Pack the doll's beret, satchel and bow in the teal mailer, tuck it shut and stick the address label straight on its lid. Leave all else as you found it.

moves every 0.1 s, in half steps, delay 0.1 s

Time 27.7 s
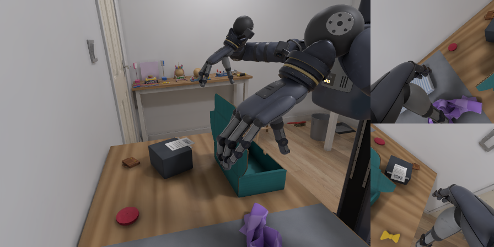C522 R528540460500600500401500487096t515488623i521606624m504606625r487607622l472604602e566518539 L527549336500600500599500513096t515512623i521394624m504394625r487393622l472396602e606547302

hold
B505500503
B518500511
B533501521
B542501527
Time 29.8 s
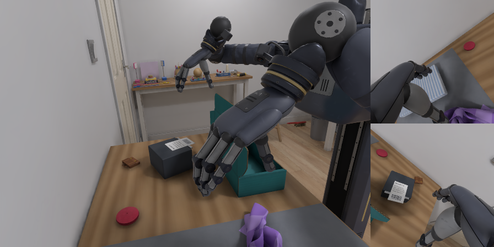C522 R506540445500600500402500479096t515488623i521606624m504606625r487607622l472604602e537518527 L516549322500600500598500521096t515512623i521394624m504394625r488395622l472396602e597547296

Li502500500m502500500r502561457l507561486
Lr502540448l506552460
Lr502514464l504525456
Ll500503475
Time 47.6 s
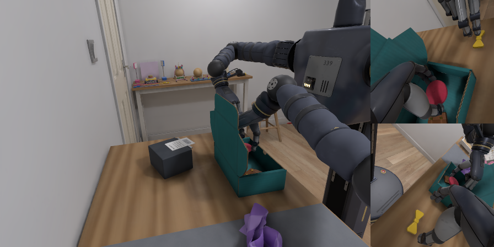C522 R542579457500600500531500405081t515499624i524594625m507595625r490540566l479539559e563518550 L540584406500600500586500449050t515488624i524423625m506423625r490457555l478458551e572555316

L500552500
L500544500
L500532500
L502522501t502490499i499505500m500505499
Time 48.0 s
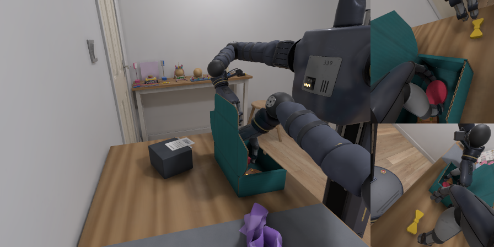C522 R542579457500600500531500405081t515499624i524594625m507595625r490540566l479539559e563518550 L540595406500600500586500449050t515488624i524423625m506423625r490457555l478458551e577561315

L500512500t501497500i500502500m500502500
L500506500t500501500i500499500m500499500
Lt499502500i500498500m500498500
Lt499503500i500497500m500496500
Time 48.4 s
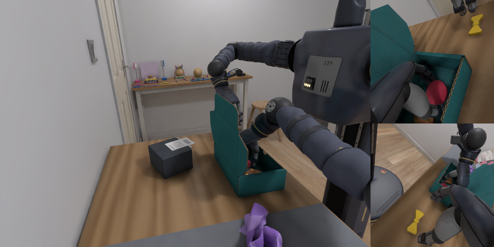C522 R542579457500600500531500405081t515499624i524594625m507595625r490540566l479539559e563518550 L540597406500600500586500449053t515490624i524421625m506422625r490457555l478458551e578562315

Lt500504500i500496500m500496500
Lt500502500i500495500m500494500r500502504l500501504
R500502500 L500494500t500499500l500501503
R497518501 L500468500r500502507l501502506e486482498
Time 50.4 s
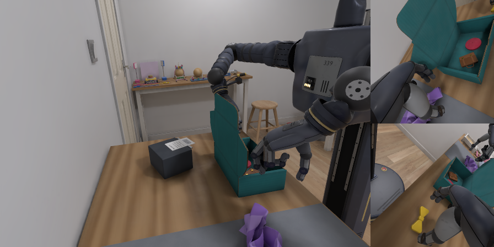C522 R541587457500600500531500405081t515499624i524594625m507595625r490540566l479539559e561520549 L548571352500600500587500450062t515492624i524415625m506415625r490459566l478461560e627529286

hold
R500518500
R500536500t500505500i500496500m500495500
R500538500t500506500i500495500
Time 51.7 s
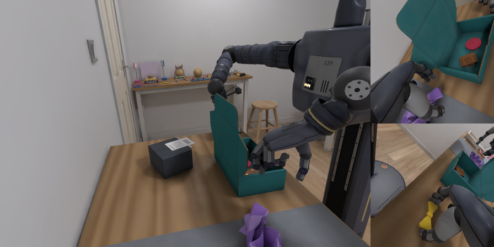C522 R541598457500600500531500405062t515509624i524586625m506586625r490540565l479539559e559523547 L548571352500600500587500450062t515492624i524415625m506415625r490459566l478461560e627529286

Rt500511500i499493500m500493500r500500497l501501497
Rt500511499i499493500r500500497
R499498502i499493500m500493499r500500497l500500498
R499472502500502500500t500511499i500493500m500493499r500500497l500500498
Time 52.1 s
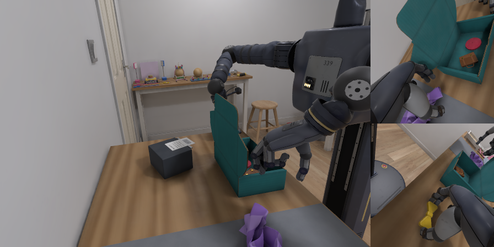C522 R541598457500600500531500405058t515511625i523584625m506584625r490540561l479540555e559522547 L548571352500600500587500450062t515492624i524415625m506415625r490459566l478461560e627529286

R500440500500506500500
R500414489500512500500r500501497l500501498
R502402475500518500500e506472501
R502420442500528500500t501512499i499493499m500494499e474466484
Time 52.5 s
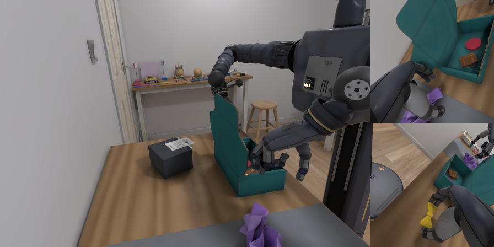C522 R541587457500600500526500403054t515512624i524582626m507582625r490540558l479540553e562520549 L548571352500600500587500450062t515492624i524415625m506415625r490459566l478461560e627529286

R502448411501536498500r499501499l500501499e436462456
R502476396501538498500e414462431
R502494392500540500500
R504500392500540500500t501511499m500495500r500502499
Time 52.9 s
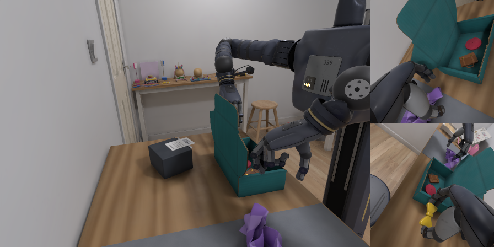C522 R541574439500600501502501400052t515514624i523580625m507580625r490542556l478542551e550512540 L548571352500600500587500450062t515492624i524415625m506415625r490459566l478461560e627529286

R502500392499540502500
R504500388499540502500
R503500385497540501500
R503504385497542501500t501512499i500493500m500494499
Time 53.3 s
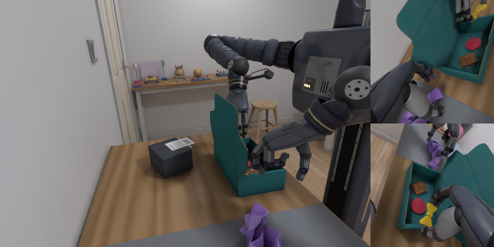C522 R542574415500600501472501404050t515515624i523580625m507580625r490543556l478542551e531507515 L548571352500600500587500450062t515492624i524415625m506415625r490459566l478461560e627530286

R502506387499544502500e458510348
R503514409500542500500e476512367
R503522438500536500500e488522403
R500518470497522501500e497518448
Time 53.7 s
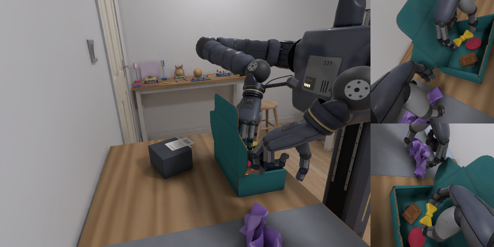C522 R543575392500600501444501417048t515516624i524579626m507579625r490543556l478542551e521509484 L548571352500600500587500450062t515492624i524415625m506415625r490459566l478461560e627529286

R500508491497508501500
hold
hold
R501526503
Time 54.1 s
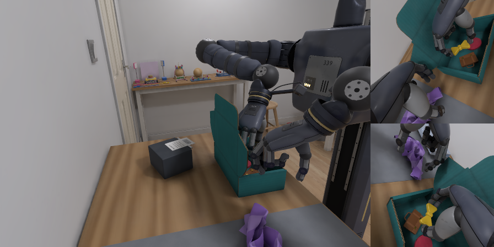C522 R543578388500600500436500423047t515516625i524578626m507579625r490543556l478542551e521512477 L548571352500600500587500450062t515492624i524415625m506415625r490459566l478461560e627529286

R499554502
R500562500
R500558500
R502544501e501528494
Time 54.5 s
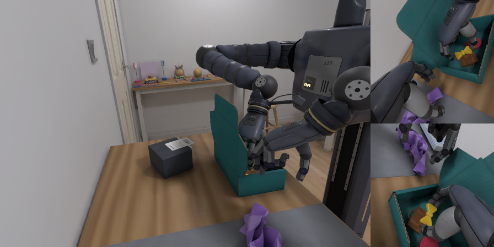C522 R543587388500600500436500423047t515517625i524578626m507578625r490543556l478542551e520519476 L548571352500600500587500450062t515492624i524415625m506415625r490459566l478461560e627529286

R502530501t500508499i500496499m500496499e500512496
R500516500t500503500i500499500m500499500e501506494
Rt500499500i500501500m500501500e501506498 Le500498500
Rt500498500i500502500m500502500
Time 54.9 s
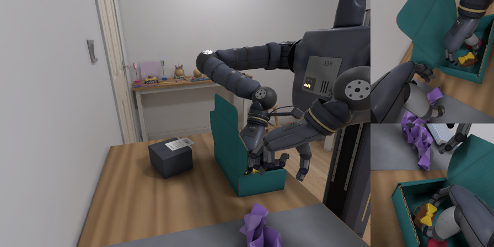C522 R543594388500600500436500423047t515516625i524579625m507579625r490543556l478542551e520523475 L548571352500600500587500450062t515492624i524415625m506415625r490459566l478461560e627530286

Rt500497500i500503500m500503500
Rt500496500i500504500m500504500
R500500500t500490500i500509500m500509500r500498504l500498504
Ri500507500m500507500l500499503
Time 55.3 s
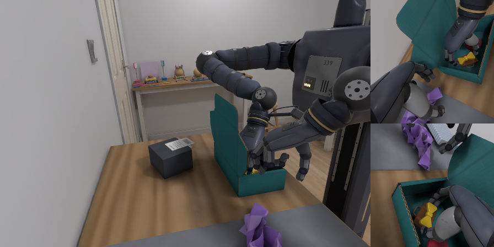C522 R543594388500600500436500423055t515513625i524582625m507582625r490543556l478542551e520523475 L548571352500600500587500450062t515492624i524415625m506415625r490459566l478461560e627529286

Rr500498507l501498505
Rr500499504l500500503
Rr500500504l500500503
R500484500r500500502l500500502
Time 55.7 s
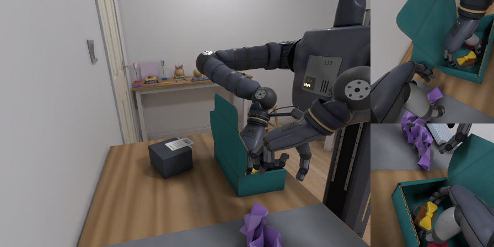C522 R543594388500600500436500423070t515504625i524589626m507589625r490541562l478540556e520523475 L548571352500600500587500450062t515492624i524415625m506415625r490459566l478461560e627529286

R500458500r500500502
R499434502r500500502l501500501
R500420504l501500501e504442511
R503420519e505438524 Le498500499
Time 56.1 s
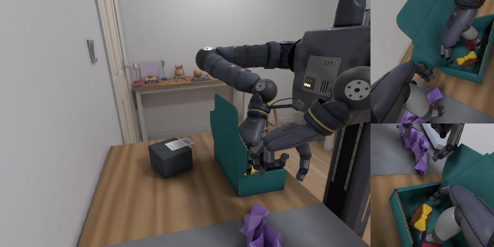C522 R543586388500600500436500423070t515504625i524589626m507589625r490541565l478540558e520518476 L548571352500600500587500450062t515492624i524415625m506415625r490459566l478461560e627529286

R505426544l500499501
R505440557r500499500
R506458555
R503474537
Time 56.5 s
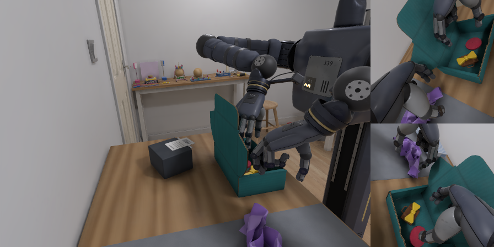C522 R544570396500600500436500423070t515504625i524589626m507589625r490541566l478539559e522507486 L548571352500600500587500450062t515492624i524415625m506415625r490459566l478461560e627529286

R502490514
hold
R500500500
hold
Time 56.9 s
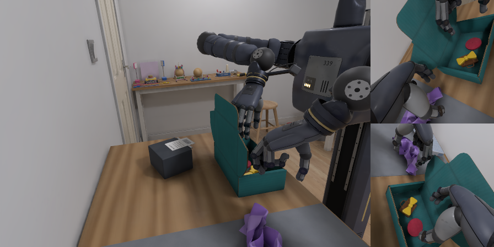C522 R544566401500600500436500423070t515504625i524589626m507589625r490540566l478539559e523505491 L548571352500600500587500450062t515492624i524415625m506415625r490459566l478461560e627529286

hold
hold
L500498500
R501492498e500486496 L500492500e500490500
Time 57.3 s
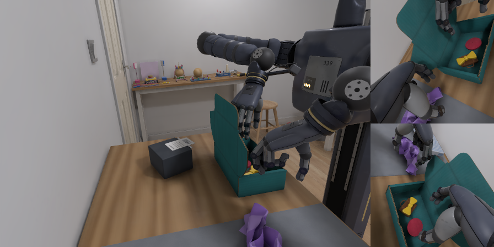C522 R544566401500600500436500423070t515504625i524589626m507589625r490540566l478539559e523505491 L548571352500600500587500450062t515492624i524415625m506415625r490459566l478461560e627529286

R500478500e500472496 L500478500e501476498
R500462500e501462498 L500464500e500460500
R500452500e502454501 L500452500e500454500
R500444500e502450501 L500444500e500454500
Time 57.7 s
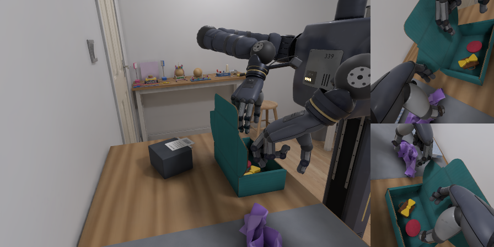C522 R544560401500600500436500423070t515504625i524589626m507589625r490540566l478539559e523499491 L548565352500600500587500450062t515492624i524415625m506415625r490459566l478461560e627524286

R500448500e502452501 L500446500e500456500
R499456502e500456500 L502456501e500458500
R499460502e500458500 L502460501e500458500
R500462500e499460497 L500462500e500456500
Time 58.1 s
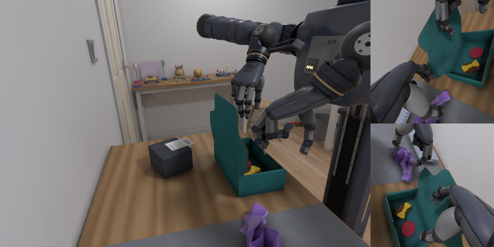C522 R544549401500600500436500423070t515504625i524589626m507589625r490540566l478539559e524488491 L548554352500600500587500450062t515492624i524415625m506415625r490459566l478461560e627514286

R502470501e498466495 L500470500e502458501
R500486500 L500486500
hold
R500500500
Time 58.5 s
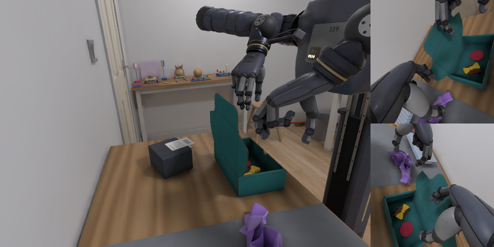C522 R544544401500600500436500423070t515504625i524589626m507589625r490540566l478539559e523481491 L548549352500600500587500450062t515492624i524415625m506415625r490459566l478461560e627506286

hold
hold
L500498500
B494500501
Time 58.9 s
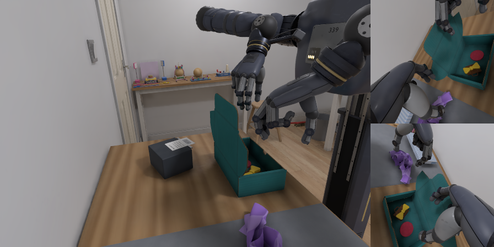C522 R544544401500600500436500423070t515504625i524589626m507589625r490540566l478539559e523482491 L548549352500600500587500450062t515492624i524415625m506415625r490459566l478461560e627507286

B481500502
B466500504
B453500505
B446500506
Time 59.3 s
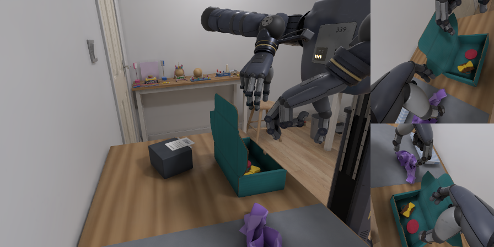C522 R554544402501600500437501423070t515504625i524589626m507589625r490540566l478539559e531482492 L558549353501600500587499451062t515492624i524415625m506415625r490459566l478461560e636507287

B444500506
B448500506
B456500506
B468500505
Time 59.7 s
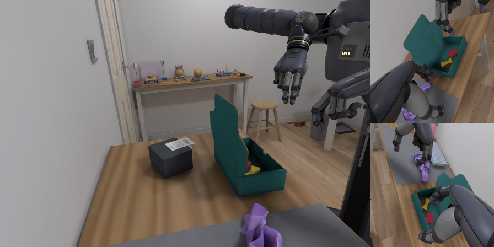C522 R579544406500600500438500421070t515504625i524589626m507589625r490540566l478539559e553482496 L584549358500600500588500452062t515492624i524415625m506415625r490459566l478461560e662506293

B482500502
hold
hold
hold
